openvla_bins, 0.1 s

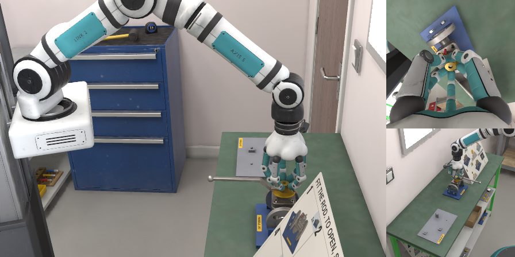R 233 138 1151, 5 90 44, -5 44 -90, 23, tips 0 -20 145, 13 -16 144, 16 12 144, -9 16 145, -19 2 144. Camera 1640, -5 -90 -44

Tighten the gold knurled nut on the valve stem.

128 128 128 128 128 128 46 128 128 128 128 128 128 128 128 128 128 128 128 128 128 128
